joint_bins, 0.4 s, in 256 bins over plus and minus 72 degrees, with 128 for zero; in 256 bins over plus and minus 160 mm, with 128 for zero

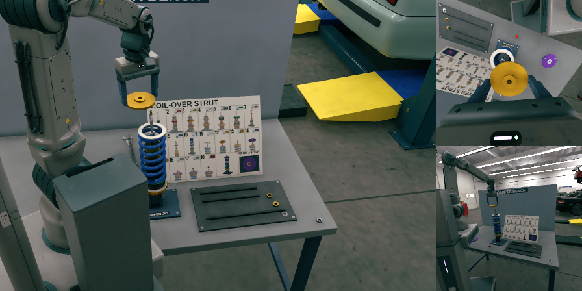R joints 84 -2 27 122 1 60 -55, 253 -289 435, 0 0 -100, 4 100 0, 83. Torso joints 590. Base. Camera -647 177 1053, 60 -51 -62, -61 -79 6

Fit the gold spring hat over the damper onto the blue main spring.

130 132 124 130 127 123 121 182 128 128 128 128
